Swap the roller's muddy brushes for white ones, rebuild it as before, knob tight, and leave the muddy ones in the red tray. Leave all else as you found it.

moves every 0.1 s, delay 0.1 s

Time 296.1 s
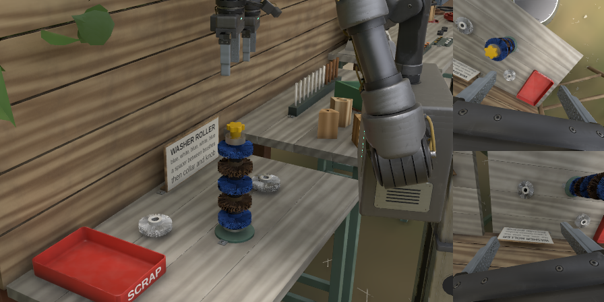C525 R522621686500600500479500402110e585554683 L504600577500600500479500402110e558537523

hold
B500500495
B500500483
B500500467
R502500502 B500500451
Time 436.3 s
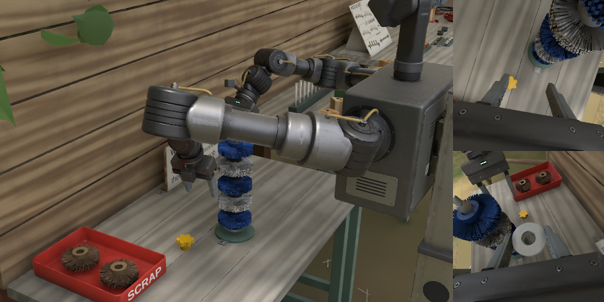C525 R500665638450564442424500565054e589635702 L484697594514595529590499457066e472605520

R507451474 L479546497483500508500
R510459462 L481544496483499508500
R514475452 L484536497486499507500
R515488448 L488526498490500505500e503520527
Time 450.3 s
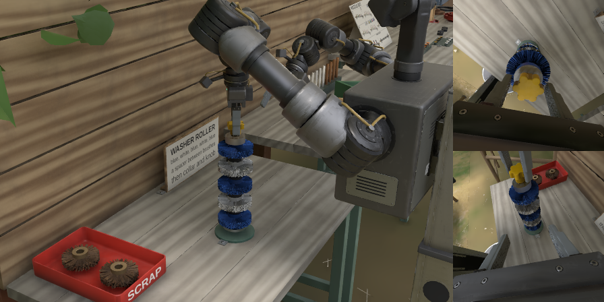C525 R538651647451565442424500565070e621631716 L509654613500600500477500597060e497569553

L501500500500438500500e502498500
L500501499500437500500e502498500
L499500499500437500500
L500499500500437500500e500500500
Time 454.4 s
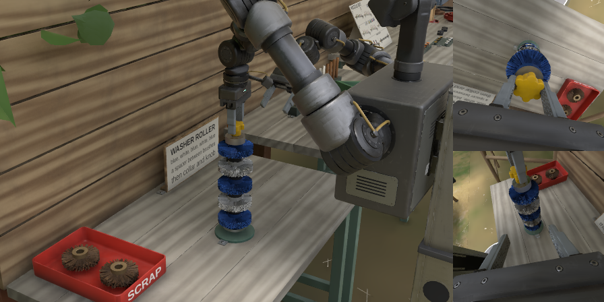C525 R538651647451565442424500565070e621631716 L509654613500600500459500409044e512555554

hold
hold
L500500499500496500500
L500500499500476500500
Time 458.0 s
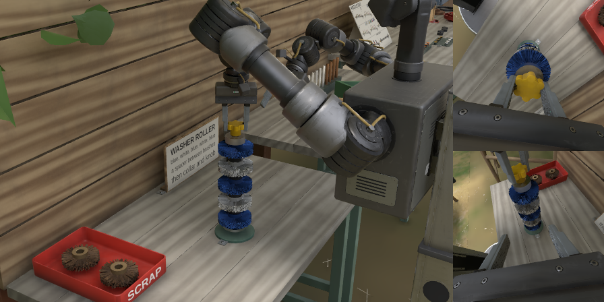C525 R538651647451565442424500565070e621631716 L509654613500600500402500521044e498569553

L500500499500563500500
L500500499500563500500
L500500499500563500500e509490500
L500500500500562500500
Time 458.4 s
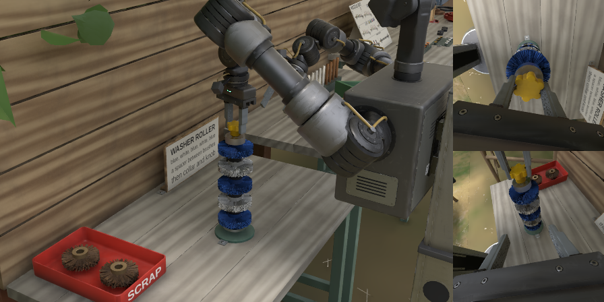C525 R538651647451565442424500565070e621631716 L509654613500600500454500589044e501565552

L500500500500562500500
L500500500500562500500e510490501
L500500500500563500500
L500500500500562500500
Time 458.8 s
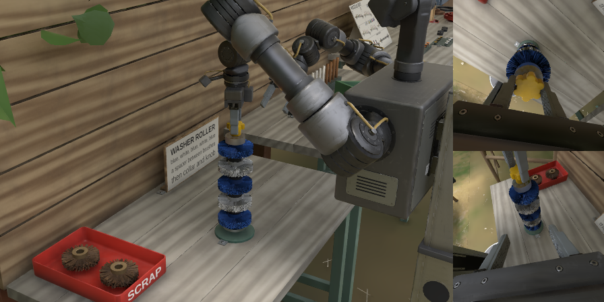C525 R538651647451565442424500564070e621631716 L509654613500600500538500593044e505561553

L500500500500563500500
L500500500500563500500e512490501
L500500500500563500500
L500500500500562500500
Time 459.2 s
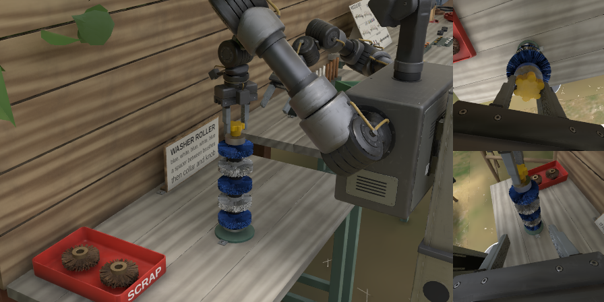C525 R538651647451565442424500564070e621631716 L509654613500600500595500530044e509557553

L500500500500562500500e503498500
L500500500500563500500e499501499
L500500500500563500500e497502499
L500500500500563500500
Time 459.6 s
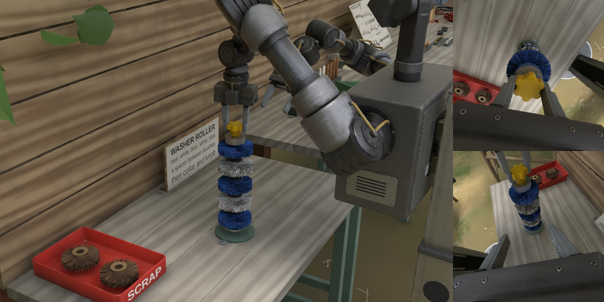C525 R538651647451565442424500565070e621631716 L509654613500600500585500447044e510557553

L500500500500563500500e499500500
L500500500500564500500
L500500500500563500500e498501499
L501500500500563500500
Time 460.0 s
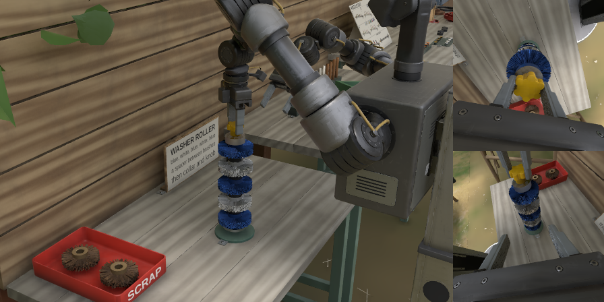C525 R538651647451565442424500565070e621631716 L509654613500600500513500401044e510557553

L501500500500558500500
L501500500500538500500
L501500500500516500500
hold
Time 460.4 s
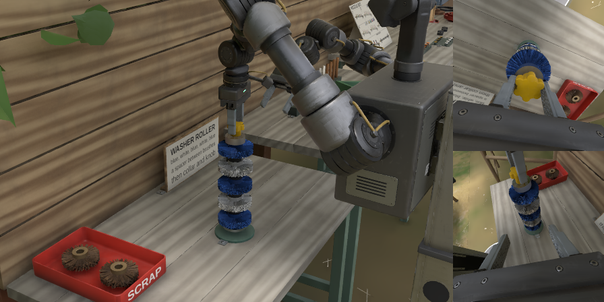C525 R538651647451565442424500565070e621631716 L509654613500600500459500409044e511556553

hold
L500500500500500500516
hold
hold
hold
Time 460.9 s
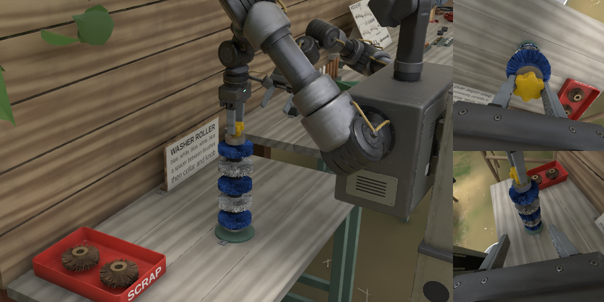C525 R538651647451565442424500565070e621631716 L509654613500600500458500409060e512556553

L500500499500496500500
L500500499500475500500
L500500500500453500500
L500500500500441500500
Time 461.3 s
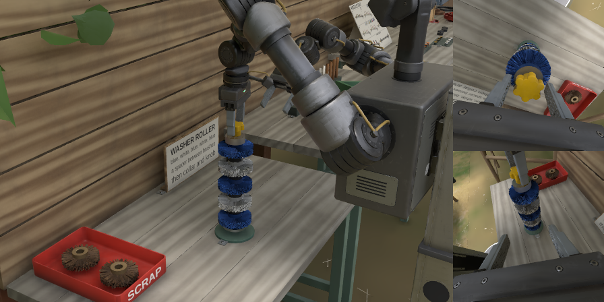C525 R538651647451565442424500565070e621631716 L509654613500600500479500402060e510557553

L500500500500437500500
L500499500500437500500
L500500500500437500500e491507498
L500500500500437500500
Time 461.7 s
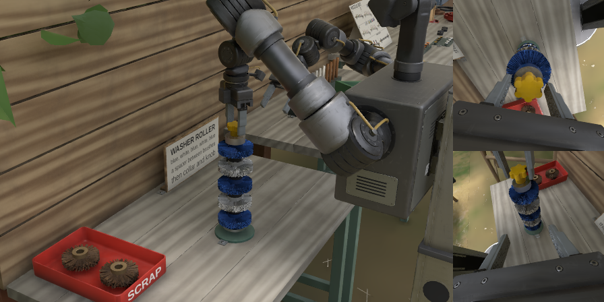C525 R538651647451565442424500565070e621631716 L509654613500600500560500420060e505561553

L501500500500437500500
L500500500500438500500
L500500499500438500500e492508499
L500500500500438500500
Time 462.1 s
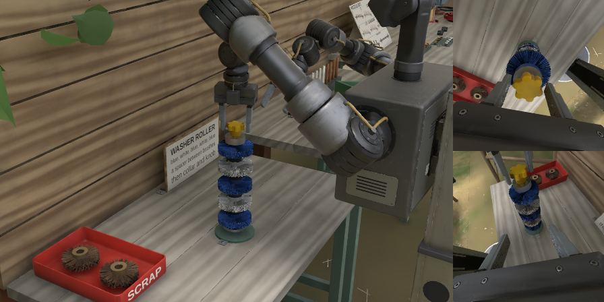C525 R538651647451565442424500565070e621631716 L509654613500600500600500495060e501564553

L500500500500438500500
L500500500500437500500
L500500499500437500500e494508501
L500500500500437500500
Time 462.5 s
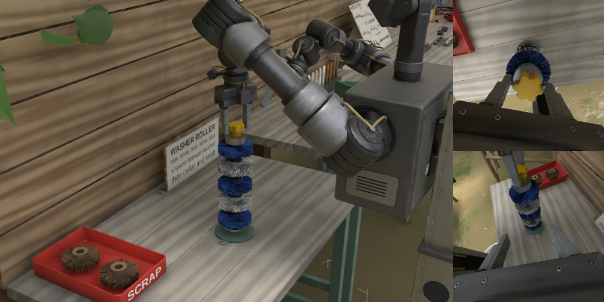C525 R538651647451565442424500565070e621631716 L509654613500600500568500573060e498568553

L501500500500437500500
L501500500500438500500e499502501
L500500500499438500500e502498501
L500500500499438500500e501499501
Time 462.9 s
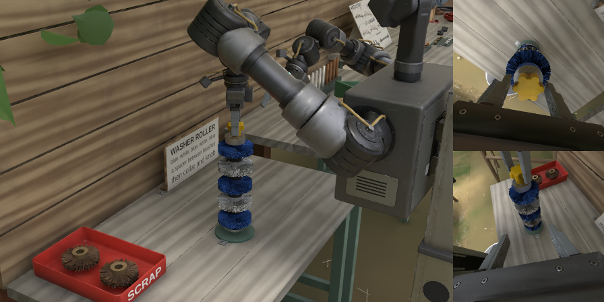C525 R538651647451565442424500565070e621631716 L509654613500600500488500599060e497570553

L500499500500437500500e501498500
L500500499500438500500
L500500499500437500500e499501500
L500500499500437500500e501498500
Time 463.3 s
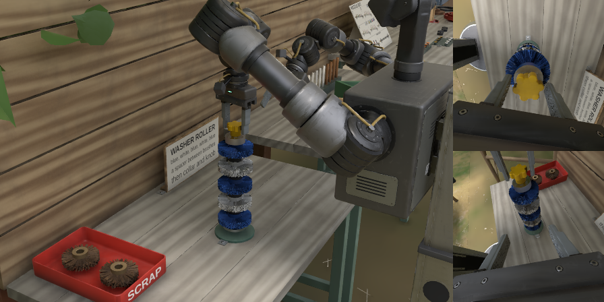C525 R538651647451565442424500565070e621631716 L509654613500600500416500555060e496570553

L500499500500441500460
L501499500500462500460
L500500500500483500460
L500501500500497500460
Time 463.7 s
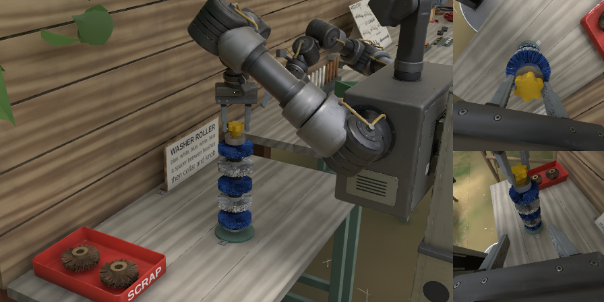C525 R538651647451565442424500565070e621631716 L509654613500600500400500491045e496570553

L500501500500504500490
L500501500500525500490e504495499
L500501500500547500490
L500501500500559500500
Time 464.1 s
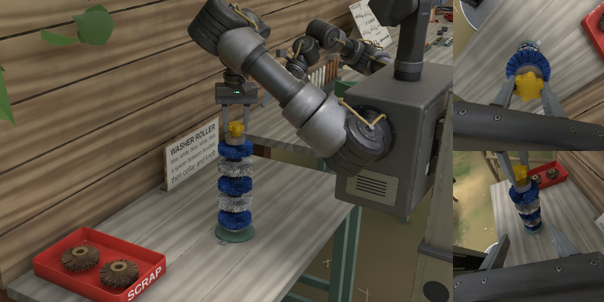C525 R538651647451565442424500565070e621631716 L509654613500600500401500511044e497569553

L500501500500563500500e508490499
L500501500500563500500
L500501500500563500500
L500501500500562500500e509491500
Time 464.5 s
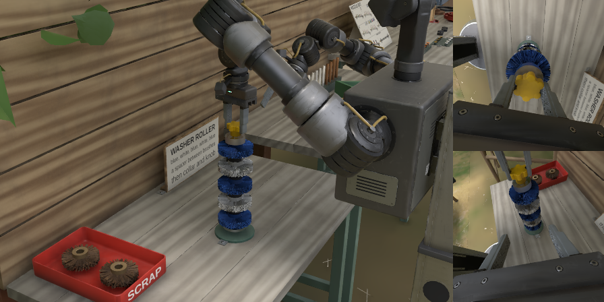C525 R538651647451565442424500564070e621631716 L509654613500600500444500583044e500565553

L500501500500564500500
L500501500500563500500
L500501500500562500500e510490501
L500501500500563500500
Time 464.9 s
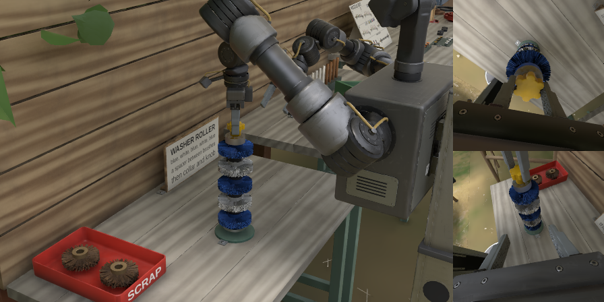C525 R538651647451565442424500565070e621631716 L509654613500600500527500596044e504561553

L500501500500563500500
L500501500500563500500
L500501500500563500500e511491501
L500501500500563500500
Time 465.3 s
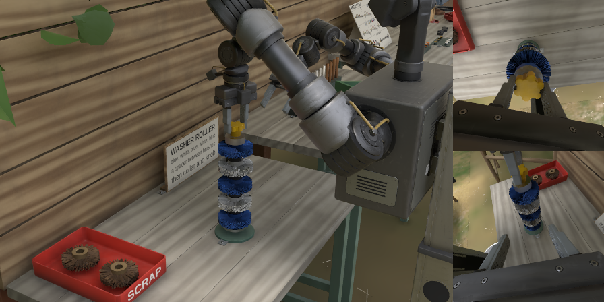C525 R538651647451565442424500564070e621631716 L509654613500600500591500541044e508558553

L500501500500562500500e505496500
L500501500500563500500
L500501500500564500500e498501499
L500501500500563500500
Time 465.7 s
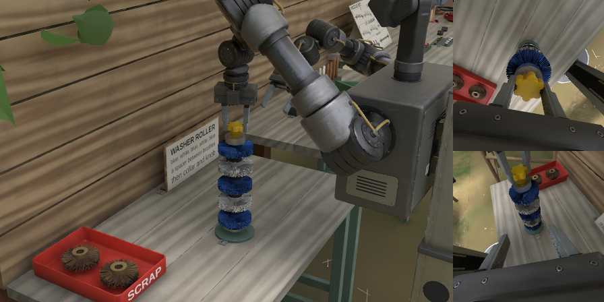C525 R538651647451565442424500565070e621631716 L509654613500600500590500456044e510557553

L500501500500563500500e497501499
L500501500500563500500
L500501500500563500500
L500501500500562500500
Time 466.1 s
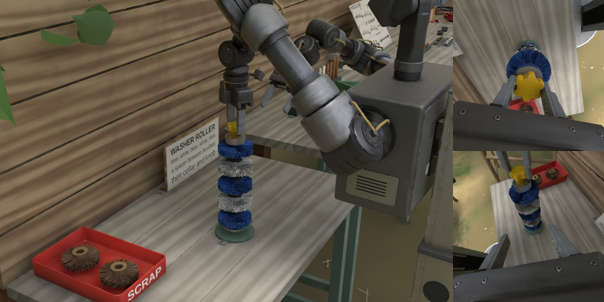C525 R538651647451565442424500565070e621631716 L509654613500600500524500403044e511556554

L500500500500558500500
L500500500500539500500
L500500500500516500500
hold
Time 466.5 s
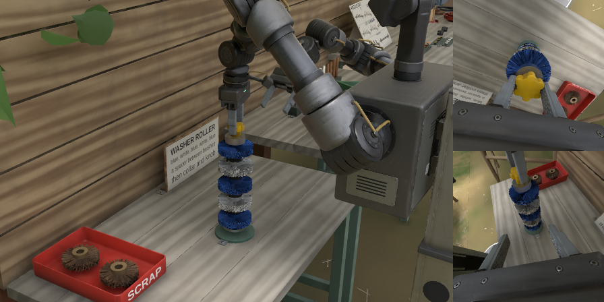C525 R538651647451565442424500565070e621631716 L509654613500600500459500409044e514554554

hold
L500500500500500500516
hold
hold
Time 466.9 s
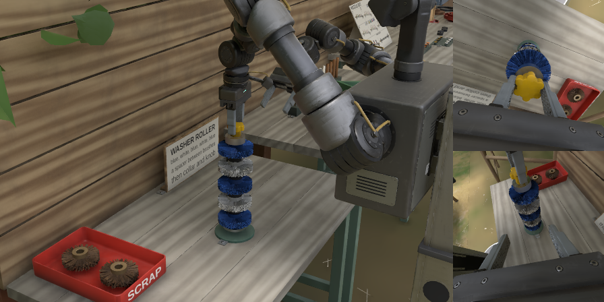C525 R538651647451565442424500565070e621631716 L509654613500600500458500409055e514554554

hold
L500500500500496500500
L500500500500478500500
L500500500500457500500
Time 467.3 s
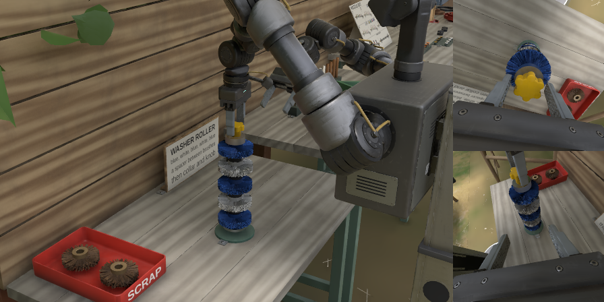C525 R538651647451565442424500565070e621631716 L509654613500600500463500407060e513555554

L500500499500445500500
L500500499500442500500
L500500499500442500500
L500500500500442500500
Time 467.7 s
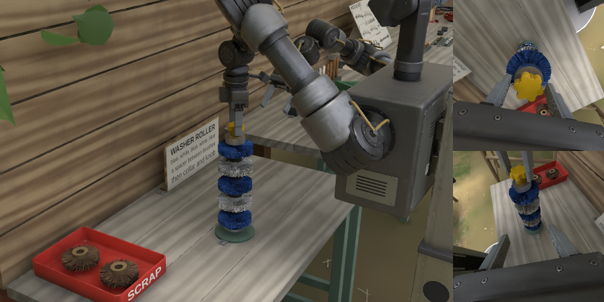C525 R538651647451565442424500565070e621631716 L509655613500600500536500407060e508558553

L500500500500443500500e492507498
L500500500500442500500
L500500500500442500500
L500500500500442500500
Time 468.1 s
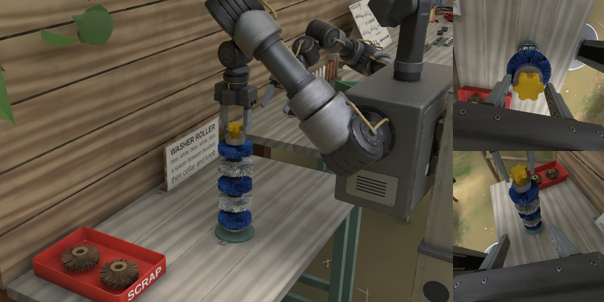C525 R538651647451565442424500565070e621631716 L509654613500600500592500461060e504562553

L500500500500443500500e493507499
L500500500500443500500
L500500500500442500500
L501500500500442500500
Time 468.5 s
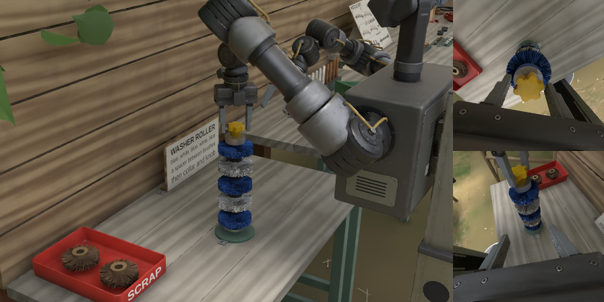C525 R538651647451565442424500565070e621631716 L509654613500600500592500539060e501565552

L500500499500443500500e493507501
L500500499500442500500
L500500499500441500500
L501500500500442500500
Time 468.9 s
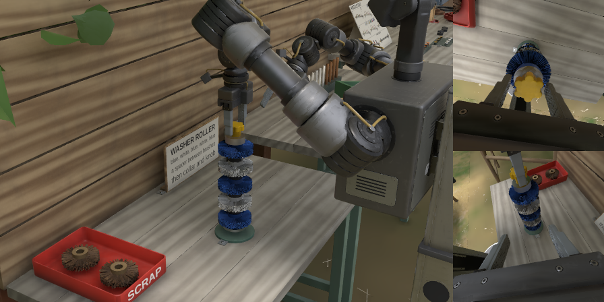C525 R538651647451565442424500564070e621631716 L509655613500600500535500594060e497569552

L500500500499443500500e496507502
L500500500499442500500e501501502
L500500500500442500500e503497501
L501500500500443500500
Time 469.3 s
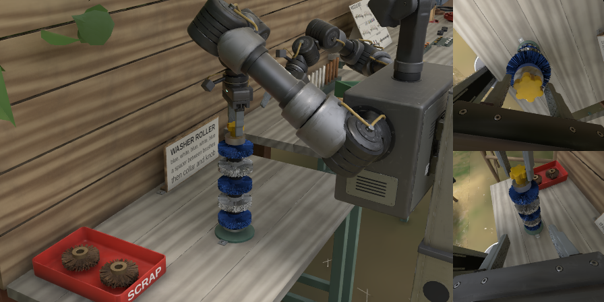C525 R538651647451565442424500565070e621631716 L509655613500600500457500590060e497570553

L500500500500442500500e500500500
L500500500500441500500e501499500
L500500500500442500500
L501500500500446500500e499501500
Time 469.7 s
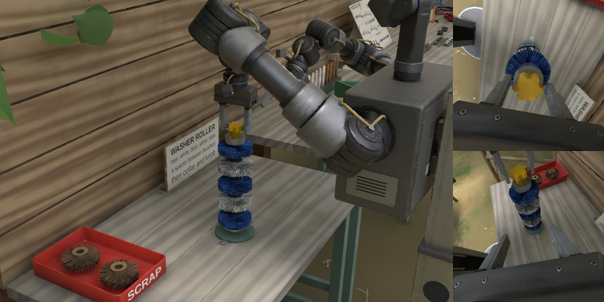C525 R538651647451565442424500565070e621631716 L509655613500600500405500531060e497570553

L500500500500465500500
L500500499500485500500
hold
L500500500500500500460
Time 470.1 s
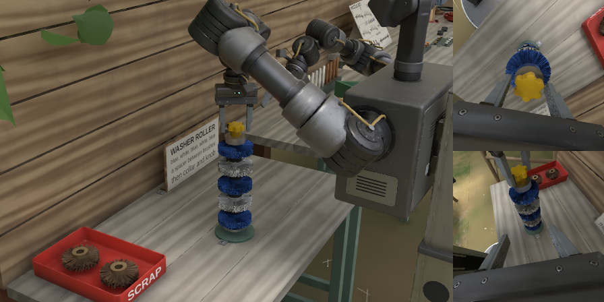C525 R538651647451565442424500565070e621631716 L509655613500600500400500490060e496570553

L500500500500500500460
L500500500500500500460
L500499500500501500460
L500499500500504500490
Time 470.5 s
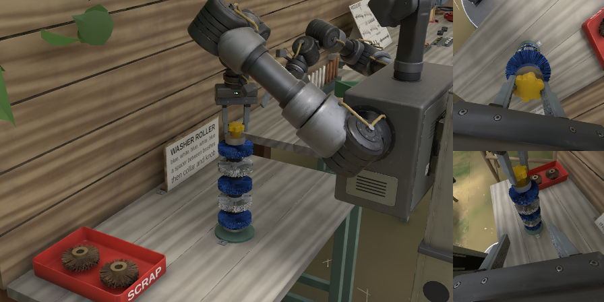C525 R538651647451565442424500565070e621631716 L509655613500600500401500490044e497570553

L500499500500522500490
L500500500500541500490e506492499
L500500500500553500500
L500500500500555500500
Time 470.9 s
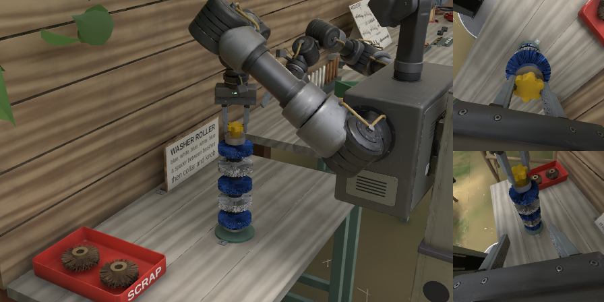C525 R538651647451565442424500565070e621631716 L509655613500600500404500527044e498568553

L500500500500556500500
L500500500500556500500e508491499
L500500500500555500500
L500500500500555500500
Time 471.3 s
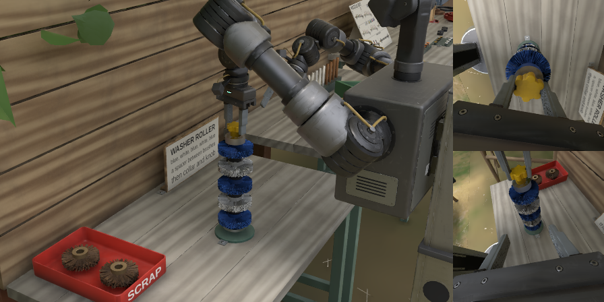C525 R538651647451565442424500564070e621631716 L509655613500600500450500587044e501565553

L500500500500556500500e508491500
L500500500500555500500
L500500500500556500500
L500500500500556500500
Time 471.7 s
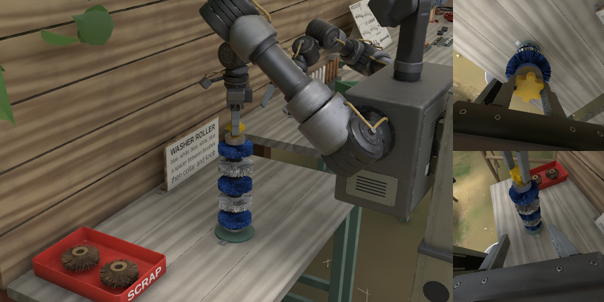C525 R538651647451565442424500564070e621631716 L509655613500600500525500597044e504562553

L500499500500555500500e511490501
L500499500500555500500
L500499500500556500500
L500499500500556500500
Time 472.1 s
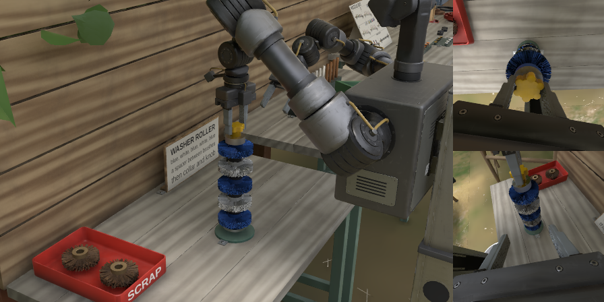C525 R538651647451565442424500565070e621631716 L509655613500600500585500552044e508559553

L500499500500555500500
L500499500500555500500e503497500
L500499500500555500500
L500499500500556500500e499501499
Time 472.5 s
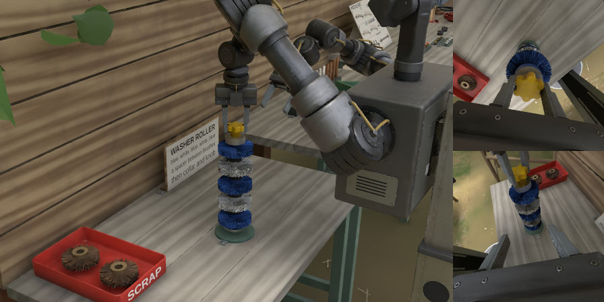C525 R538651647451565442424500565070e621631716 L509655613500600500598500478044e510557553

L500499500500556500500
L500499500500553500500
L500499500500535500500
hold
